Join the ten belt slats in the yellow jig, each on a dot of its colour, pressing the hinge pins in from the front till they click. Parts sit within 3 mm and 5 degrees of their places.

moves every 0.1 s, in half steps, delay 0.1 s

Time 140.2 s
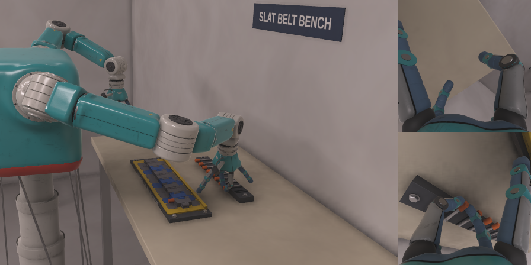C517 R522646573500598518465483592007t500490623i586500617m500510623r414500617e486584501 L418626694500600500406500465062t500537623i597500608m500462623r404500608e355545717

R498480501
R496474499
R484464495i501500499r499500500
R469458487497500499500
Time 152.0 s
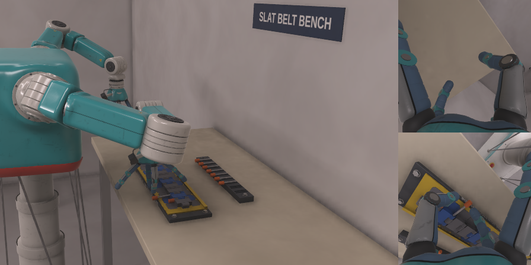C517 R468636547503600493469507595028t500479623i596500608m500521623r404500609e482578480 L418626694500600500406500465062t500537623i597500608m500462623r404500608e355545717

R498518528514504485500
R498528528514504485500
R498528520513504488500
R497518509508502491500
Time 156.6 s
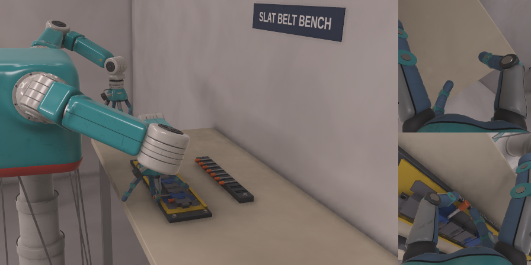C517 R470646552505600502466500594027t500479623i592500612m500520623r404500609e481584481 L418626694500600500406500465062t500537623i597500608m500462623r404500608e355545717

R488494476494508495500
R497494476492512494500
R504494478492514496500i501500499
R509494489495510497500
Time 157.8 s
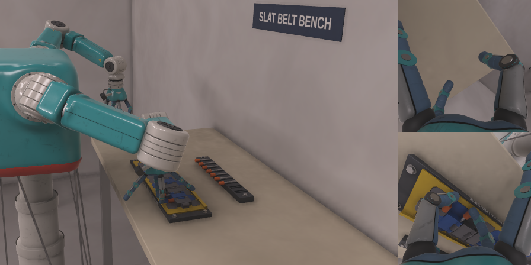C517 R476645549507600495474507596026t500479623i596500608m500519623r403500608e482582481 L418626694500600500406500465062t500537623i597500608m500462623r404500608e355545717

Rm500503501
hold
Rm500504501
hold
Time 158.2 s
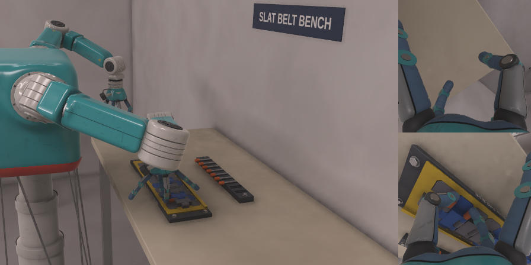C517 R477645550507600495474507596027t500479623i596500608m500520623r403500608e482582482 L417626694500600500406500465062t500537623i597500608m500462623r404500608e355545717

R511496503
R499494498m500504502
R492488496
R492480496
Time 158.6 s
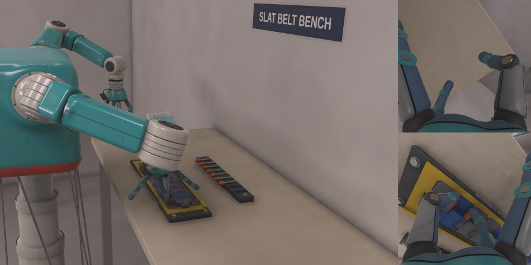C517 R477644549508600495474507596028t500479623i596500608m500521623r403500608e482582481 L418626694500600500406500465062t500537623i597500608m500462623r404500608e355545717

R501472502
R514468512502500499500m500499500
R534470527504498501500m500498499
R553480542507496502500
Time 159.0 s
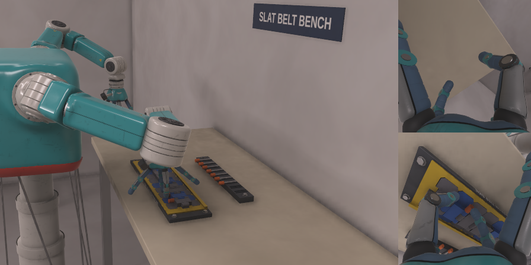C517 R478639550509600495475507597030t500479623i596500608m500523624r403500608e482579481 L418626694500600500406500465062t500537623i597500608m500462623r404500608e355545717

R568488552511494503500
R576494556514494504500e511494530
R579496557514494504500m500499500
R581498559514494504500
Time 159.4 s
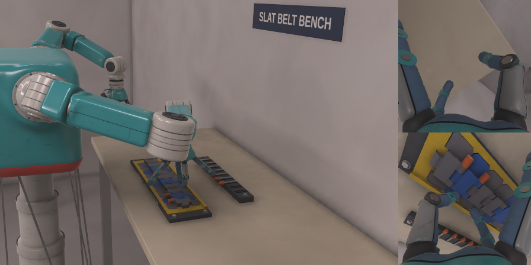C517 R491637561506600503472499596029t500479623i596500608m500521623r403500608e485578487 L418626694500600500406500465062t500537623i597500608m500462623r404500608e355545717

R580498561514494504500
R579498559513494502500
R573504553511494503500
R560512544509496501500
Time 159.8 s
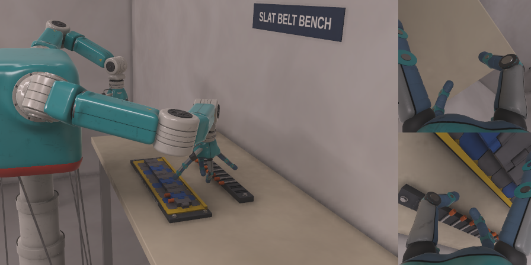C517 R511637575502599514467488594028t500479623i596500608m500521623r403500608e487580501 L418626694500600500406500465062t500537623i597500608m500462623r404500608e355545717

R541518531506498500500
R521518514
R508514504502500499500
R500506500502500499500
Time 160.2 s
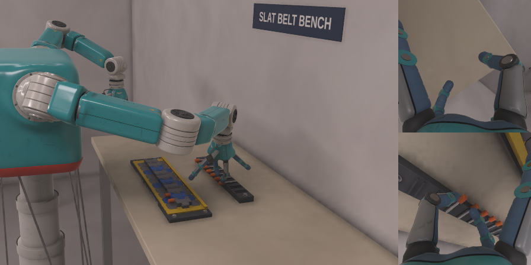C517 R519641581501598517466484593028t500479623i596500608m500521623r403500608e487582507 L418626694500600500406500465062t500537623i597500608m500462623r404500608e355545717

hold
hold
hold
hold
R499510503t500506500m500495500
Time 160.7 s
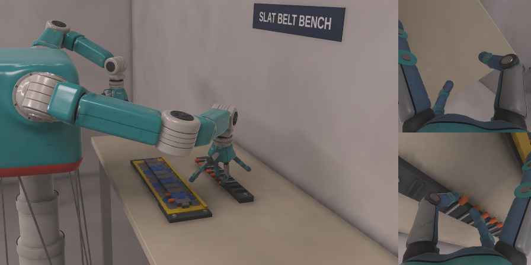C517 R519642581501598518466483592028t500479623i596500608m500521623r403500608e487583507 L418626694500600500406500465062t500537623i597500608m500462623r404500608e355545717

R500520506
R499520504t500506500m500494500
R501510502t500506500m500494500
R498504501t500506500m500494500
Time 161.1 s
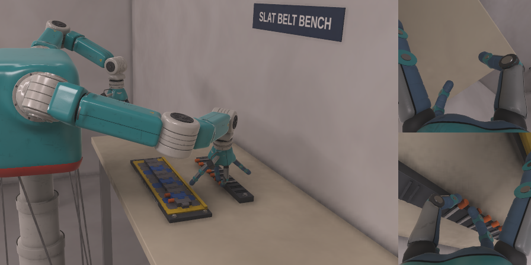C517 R519645582501598518466483592018t500485624i596500608m500516623r403500608e487584508 L418626694500600500406500465062t500537623i597500608m500462623r404500608e355545717

Rt500506500m500494500
Rm500494499
Rt500504498i500500501m500494497
Rt500507495i497500503m500490493r502500502
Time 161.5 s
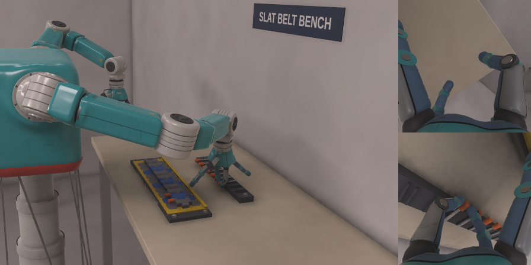C517 R519646582501598518466483592009t500490625i596500608m500512625r403500608e486585508 L418626694500600500406500465062t500537623i597500608m500462623r404500608e355545717

Rt500510493i495500504m500485491r505500505
Ri493500506m500486492r507500505
Ri493500505m500487493r506500505
Rt500509495i495500503r505500504
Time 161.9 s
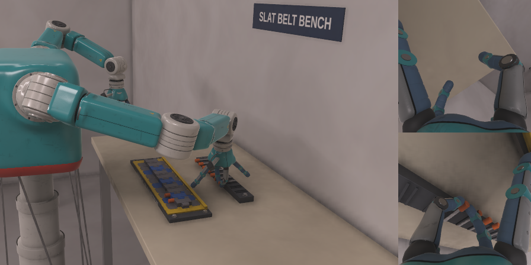C517 R519646582501598518466483592007t500491623i591500613m500511623r408500612e486585508 L418626694500600500406500465062t500537623i597500608m500462623r404500608e355545717

Ri497500502r506500504
R499492498i495500503
R499488498i494500503r504500502
R497480499i495500503r505500503
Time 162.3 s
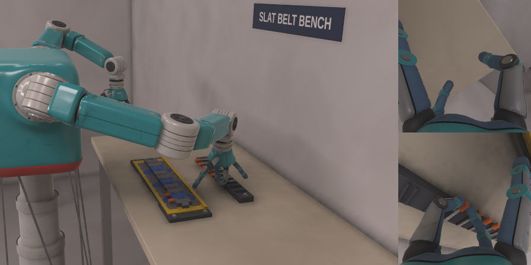C517 R519646582501598518466483592007t500491623i585500617m500511623r415500617e487585508 L418626694500600500406500465062t500537623i597500608m500462623r404500608e355545717

R495472497i495500502r506500503
R481462491i495500502
R460458485497500499500
R433468473495500497500i497500501r504500502
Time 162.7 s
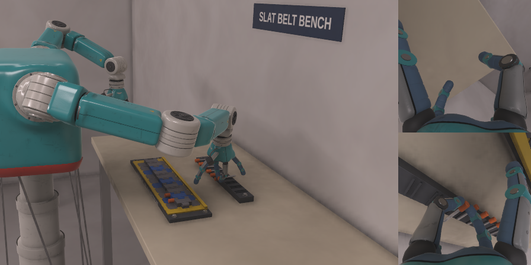C517 R517641581501598518466483592007t500491623i578500621m500511623r421500620e487582506 L418626694500600500406500465062t500537623i597500608m500462623r404500608e355545717

R412480465493500498500e497486451
R399492458491500499500e495488451
R397496459491500497500
R395498459491500497500
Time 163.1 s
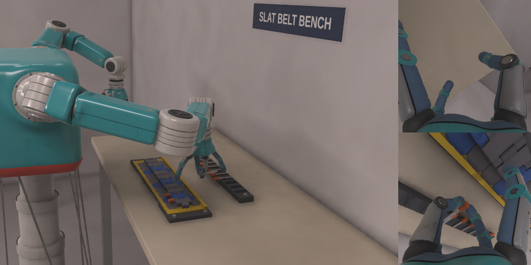C517 R500636574503599514466488593007t500491623i575500621m500511623r424500622e487579496 L418626694500600500406500465062t500537623i597500608m500462623r404500608e355545717

R395500459491500499500
R395500459491500499500
R398502461491498499500
R412510465491498499500
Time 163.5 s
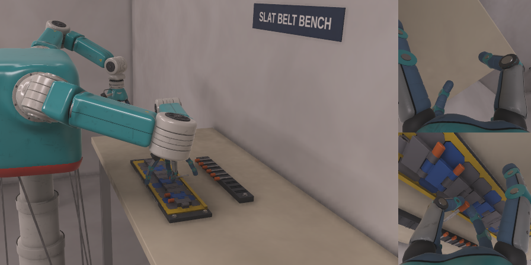C517 R478637566505600507465495594007t500491623i575500621m500511623r425500622e485580491 L418626694500600500406500465062t500537623i597500608m500462623r404500608e355545717

R430520471493500498500
R457526484
R479524492
R493514498
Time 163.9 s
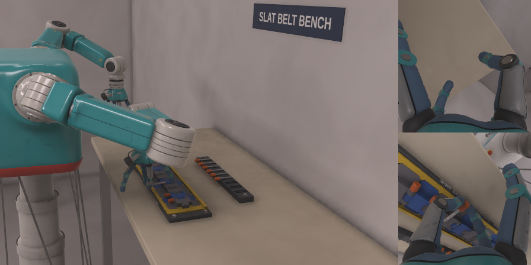C517 R463641560507600503465500594007t500491623i575500621m500511623r425500622e484584491 L418626694500600500406500465062t500537623i597500608m500462623r404500608e355545717

hold
hold
hold
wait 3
R499496498
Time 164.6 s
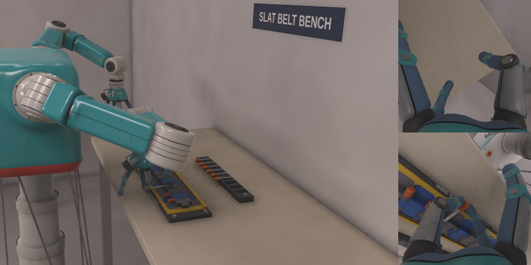C517 R462643560506600503465500594007t500491623i575500621m500511623r425500622e484586491 L418626694500600500406500465062t500537623i597500608m500462623r404500608e355545717

hold
R500496500
hold
Ri505500498r495500498
Ri506500497r494500497
Ri506500497r494500497
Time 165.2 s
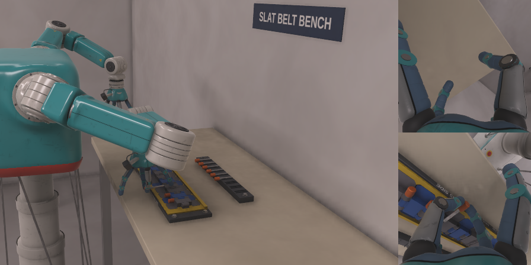C517 R463643560506600503465500594007t500491623i576500621m500511623r423500622e484585491 L418626694500600500406500465062t500537623i597500608m500462623r404500608e355545717

Ri506500497r494500497
Ri506500497r494500497
Ri506500497
Ri505500496
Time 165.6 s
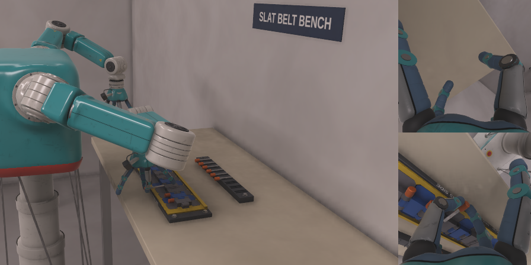C517 R463643560507600503465500594007t500491623i584500617m500511623r415500617e484585491 L418626694500600500406500465062t500537623i597500608m500462623r404500608e355545717

Ri505500497r498500498
hold
hold
R499508498499500503500
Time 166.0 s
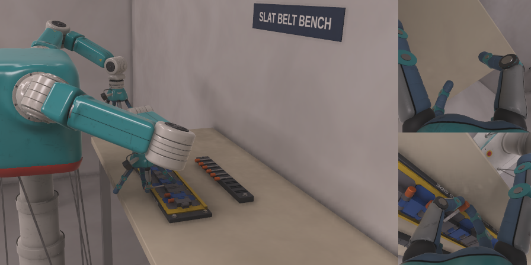C517 R463643560506600503465500594007t500491623i591500613m500511623r414500617e484585491 L418626694500600500406500465062t500537623i597500608m500462623r404500608e355545717

R500516500
R500514500
R503508501
R503502501
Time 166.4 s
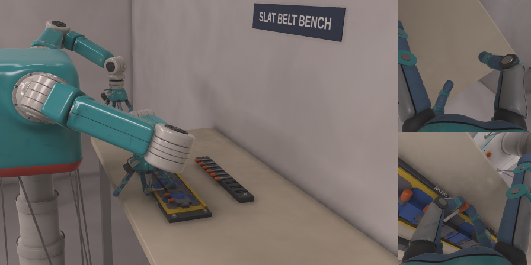C517 R463645560505600502465500594007t500491623i591500613m500511623r416500618e483587491 L418626694500600500406500465062t500537623i597500608m500462623r404500608e355545717

R504500501i502500498r498500499
R507500502
R508500504499502503500
R508498504i502500498r498500499
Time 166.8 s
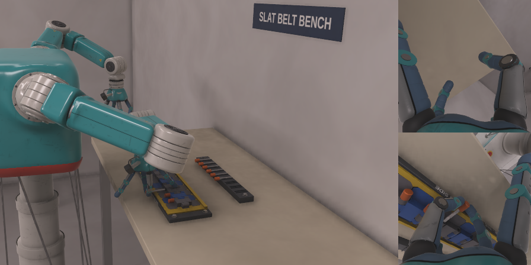C517 R464646560506600502465500594007t500491623i590500614m500511623r414500617e483587491 L418626694500600500406500465062t500537623i597500608m500462623r404500608e355545717

R509496503i502500498r498500498
R512496505i502500498
R516498505
hold
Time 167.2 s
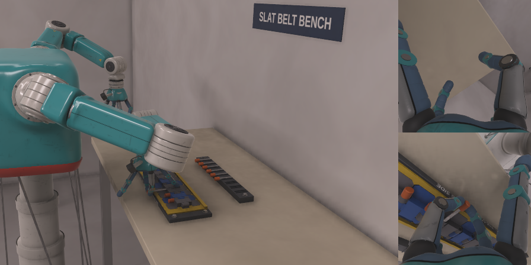C517 R465645561505600502466500594007t500491623i588500615m500511623r414500617e484586491 L418626694500600500406500465062t500537623i597500608m500462623r404500608e355545717

R507498502
Ri502500498r498500498
hold
hold
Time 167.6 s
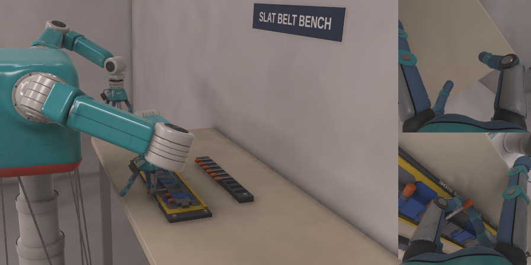C517 R466645561505600502466500594007t500491623i587500616m500511623r415500617e484586491 L418626694500600500406500465062t500537623i597500608m500462623r404500608e355545717

R499500498i502500498
R495498497r498500499
R492496496i502500498
R491492497i502500498r498500498
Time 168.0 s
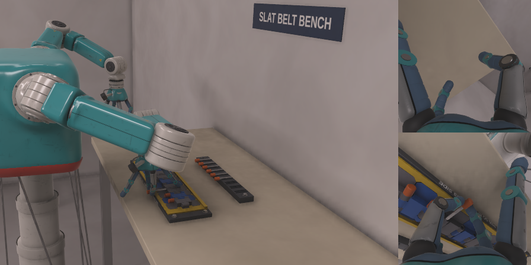C517 R466645561505600502466500594007t500491623i585500617m500511623r415500617e484586491 L418626694500600500406500465062t500537623i597500608m500462623r404500608e355545717

R490486495499498498500
R492482494501498497500i502500499r498500498
R495486497r498500498
Rr498500499
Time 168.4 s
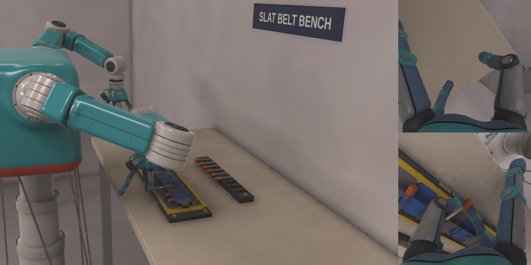C517 R464643560506600502465500594007t500491623i584500618m500511623r416500618e484585491 L418626694500600500406500465062t500537623i597500608m500462623r404500608e355545717

hold
hold
R498508501500498500500
R499516503498496501500
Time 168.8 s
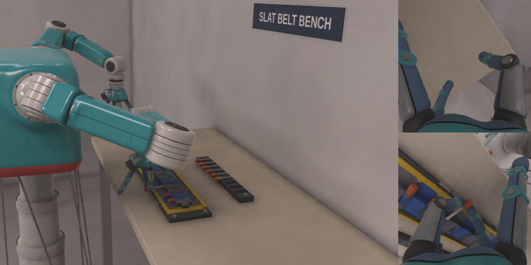C517 R464643560506600502465500594007t500491623i586500617m500511623r415500617e484585491 L418626694500600500406500465062t500537623i597500608m500462623r404500608e355545717

R501514504
R503508503
R504502501
R504500501i502500498r498500498
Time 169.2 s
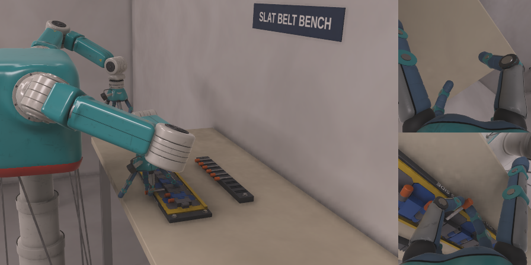C517 R465646561506600501463501593007t500491623i586500617m500511623r414500617e484587491 L418626694500600500406500465062t500537623i597500608m500462623r404500608e355545717

R505500503
R505498503
R507496502i502500498
R507496502i502500499r498500498
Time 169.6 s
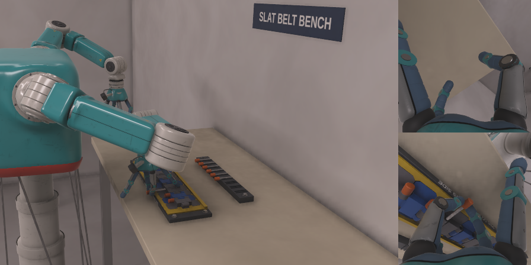C517 R466646561506600502463501593007t500491623i584500618m500511623r415500617e484586492 L418626694500600500406500465062t500537623i597500608m500462623r404500608e355545717

hold
R504498501
hold
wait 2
R500500500
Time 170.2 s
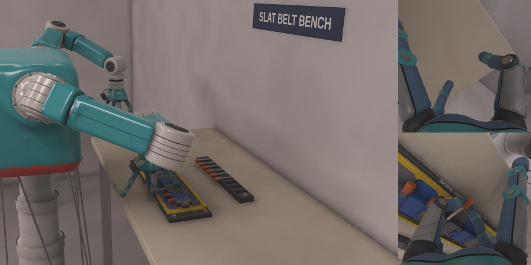C517 R466645561506600502463501593007t500491623i586500617m500511623r416500618e484586492 L418626694500600500406500465062t500537623i597500608m500462623r404500608e355545717

R497500499
R492498496
R490492495
R490482495500502500500i502500498r498500499
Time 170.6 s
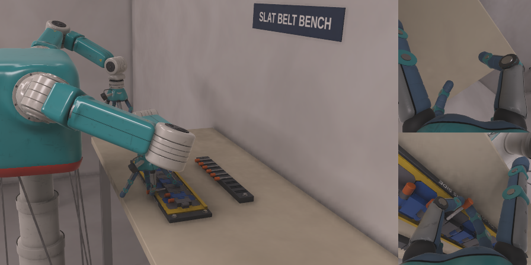C517 R466645561506600502463501593007t500491623i586500617m500511623r415500618e484586491 L418626694500600500406500465062t500537623i597500608m500462623r404500608e355545717

R492476496502504499500
R495484497
Ri502500498
Ri502500499r498500499
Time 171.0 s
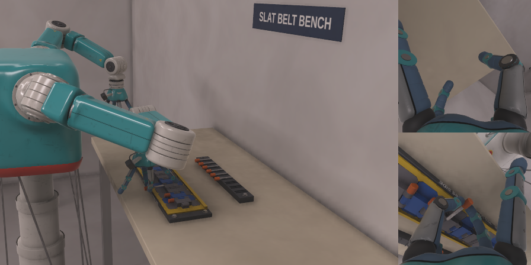C517 R464642560506600502465500594007t500491623i584500618m500511623r414500617e484585491 L418626694500600500406500465062t500537623i597500608m500462623r404500608e355545717

hold
hold
R498508501
R500518500499502503500
R500516500
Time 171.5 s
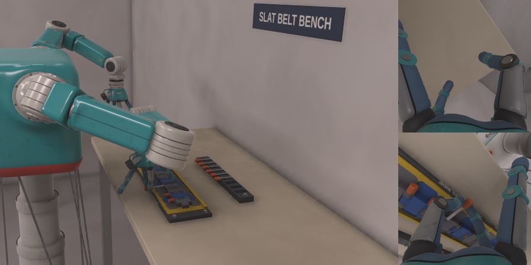C517 R464643560506600502465500594007t500491623i586500617m500511623r414500617e484585491 L418626694500600500406500465062t500537623i597500608m500462623r404500608e355545717

R503508501
R503502503
R505500503i502500498r498500498
R507500502
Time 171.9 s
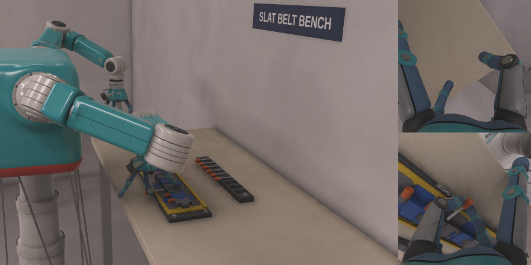C517 R465646561505600502466500594007t500491623i586500617m500511623r414500617e483587491 L418626694500600500406500465062t500537623i597500608m500462623r404500608e355545717

R507498502
R507498502i502500498
R507496502i502500499r498500498
hold
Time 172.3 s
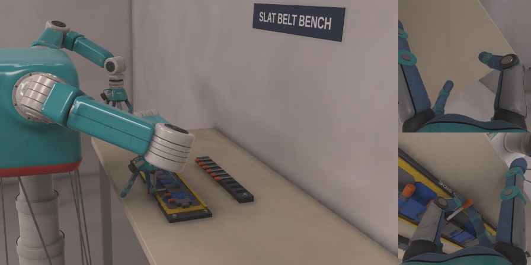C517 R466646561506600502466500594007t500491623i584500618m500511623r415500617e484586491 L418626694500600500406500465062t500537623i597500608m500462623r404500608e355545717

hold
Rr498500499
Ri502500499
hold
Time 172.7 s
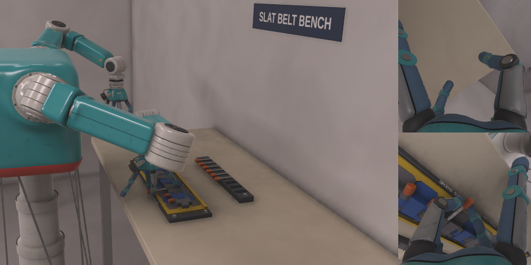C517 R466645561505600502465500594007t500491623i586500617m500511623r415500618e484586491 L418626694500600500406500465062t500537623i597500608m500462623r404500608e355545717

R497498499i502500498r498500499
R495498497r498500499
R494498495r498500498
R494496495
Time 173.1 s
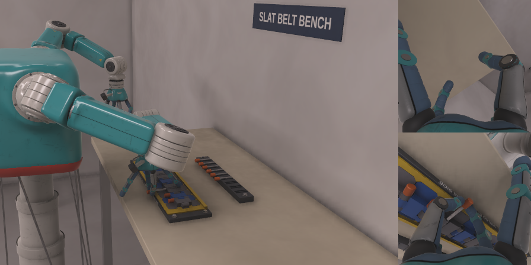C517 R466645561505600502466500594007t500491623i587500616m500511623r413500616e484586491 L418626694500600500406500465062t500537623i597500608m500462623r404500608e355545717

R495496497
hold
hold
Ri503500498r496500497
Ri505500496
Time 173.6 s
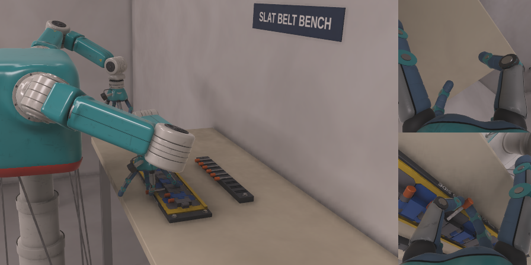C517 R465645560505600502466500594007t500491623i588500615m500511623r415500617e484586491 L418626694500600500406500465062t500537623i597500608m500462623r404500608e355545717

Ri504500497
Ri503500497r496500497
Ri504500497r496500497
Ri504500497r495500497
Ri503500497r495500496
